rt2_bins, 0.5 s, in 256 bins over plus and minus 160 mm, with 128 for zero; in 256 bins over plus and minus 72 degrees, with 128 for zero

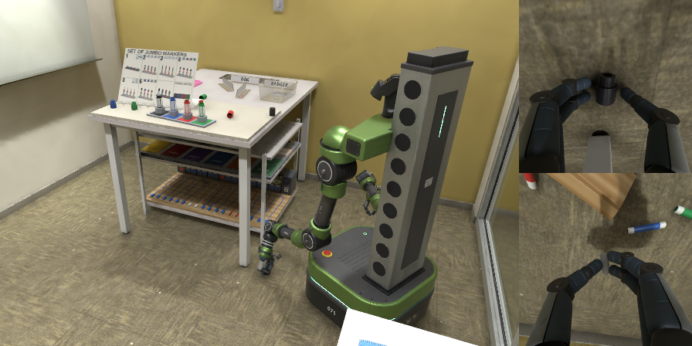R 352 -456 162, 0 0 -100, 63 78 0, 6, tips 0 -12 146, 12 11 147, -12 11 147. L 444 259 25, 0 0 -100, -35 94 0, 42, tips 0 30 145, 12 -28 146, -12 -29 146. Base. Camera -855 1327 1437, 70 -55 -45, -61 -79 2

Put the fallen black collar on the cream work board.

0 128 128 128 128 128 128 255 128 128 128 128 128 128 128 128 128 128 128 128 128 128 128 189 128 124 128 128 131 128 128 132 128 128 128 128
